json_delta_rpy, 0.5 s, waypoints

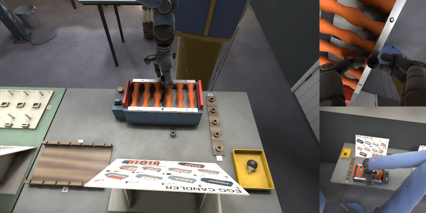R 476 -74 951, 0 0 -100, -79 -61 0, 35, tips 0 -30 158, 15 28 160, -15 28 160. Base. Camera 1013 112 1570, -52 -20 -83, -34 94 -2

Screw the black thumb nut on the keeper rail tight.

{"arm": {"position": {"x": -0.2, "y": -0.2, "z": -0.2}, "rotation": {"roll": 0.1, "pitch": 0.1, "yaw": 55.1}, "grip": 0.24, "thumb": {"thumb_x": 0.0, "thumb_y": -0.8, "thumb_z": -0.4}, "index": {"index_x": 0.0, "index_y": 0.3, "index_z": -0.1}, "middle": {"middle_x": 0.0, "middle_y": 0.1, "middle_z": -0.1}}, "base": {"forward": 0.0, "left": -0.1, "turn_left": 0.0}}
